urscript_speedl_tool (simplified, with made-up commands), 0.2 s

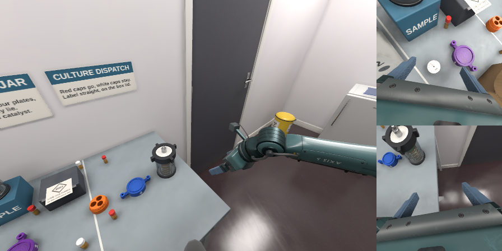R 127 410 357, -41 82 39, 70 0 72, 108. L -598 488 76, 11 79 60, 98 0 -19, 110. Base. Head 2 34. Camera 566, 0 56 83, 100 0 0

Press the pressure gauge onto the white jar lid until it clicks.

right: speedl(in_tool([0.000, 0.000, 0.000, 0.00, 0.00, 0.00]), a=5)
right: rq_move(5)
left: speedl(in_tool([0.000, 0.000, 0.000, 0.00, 0.00, 0.00]), a=5)
left: rq_move(0)
set_base([0.000, 0.000, 0.00])
set_head([0.00, 0.00])
